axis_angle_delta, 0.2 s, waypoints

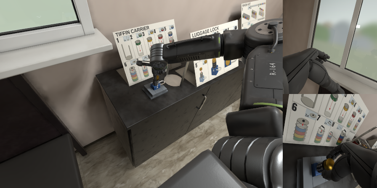R 528 -382 101, -2 1 -100, 72 -69 -2, 31, tips 12 18 104, 20 61 105, 5 62 105, -8 34 52, -18 33 46. L 338 359 528, 80 -40 -46, -57 -75 -34, 81, tips 13 10 103, 18 -89 104, 3 -89 105, -11 -90 102, -24 -88 86. Base. Head -32 46. Camera 120 -42 525, 59 -37 -72, -53 -85 0

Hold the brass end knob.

right position: 0.0 -0.5 0.1; rotation: 0.00 -0.03 1.00 38.0; gripper: 3.2; thumb: 0.0 0.0 0.0; index: 0.0 0.0 0.0; middle: 0.0 -0.1 0.0; ring: 0.0 0.0 0.2; little: 0.1 0.0 0.2
left position: 0.0 -0.1 0.0; rotation: 0.75 0.39 0.53 0.1
base: 0.0 0.0 0.0
head: 0.1 0.0
